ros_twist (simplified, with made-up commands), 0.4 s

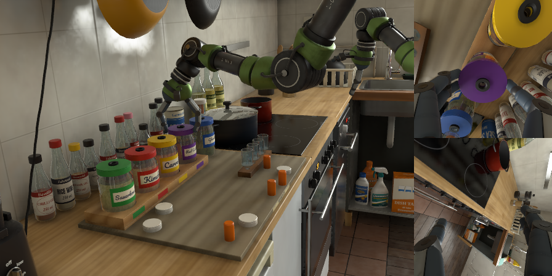R 351 -423 229, 61 -44 -65, 53 -38 76, 126, tips 0 -75 146, 12 74 147, -12 74 147. L 669 172 143, -1 0 -100, 84 55 -1, 74, tips 0 46 145, 12 -45 146, -12 -45 146. Base. Camera -113 1100 460, 57 -77 -28, -81 -58 -6

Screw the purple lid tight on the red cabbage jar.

right_twist: {linear: {x: 0.000, y: 0.000, z: 0.000}, angular: {x: 0.00, y: 0.00, z: 0.00}}
right_gripper: {position: 0.126}
right_thumb: {thumb_x: 0.000, thumb_y: 0.000, thumb_z: 0.000}
right_index: {index_x: 0.000, index_y: 0.000, index_z: 0.000}
right_middle: {middle_x: 0.000, middle_y: 0.000, middle_z: 0.000}
left_twist: {linear: {x: 0.001, y: 0.000, z: -0.001}, angular: {x: 0.01, y: -0.02, z: -0.55}}
left_gripper: {position: 0.060}
left_thumb: {thumb_x: 0.000, thumb_y: 0.000, thumb_z: 0.000}
left_index: {index_x: 0.000, index_y: 0.000, index_z: 0.000}
left_middle: {middle_x: 0.000, middle_y: 0.000, middle_z: 0.000}
cmd_vel: {linear: {x: 0.000, y: 0.000}, angular: {z: 0.000}}
